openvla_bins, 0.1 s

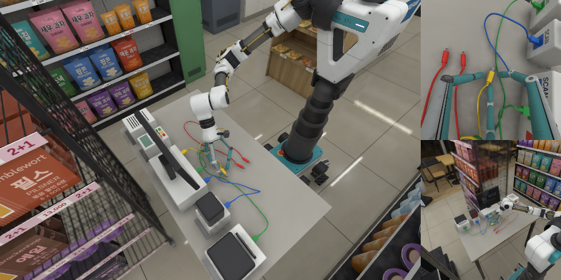R 49 125 881, 28 89 36, -91 37 -20, 33, tips 0 -23 200, 20 12 200, -19 9 198. Base. Camera 801, -6 -60 -80

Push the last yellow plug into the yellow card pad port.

128 128 128 128 126 126 56 128 128 128 128 128 128 128 128 128 128 128 128
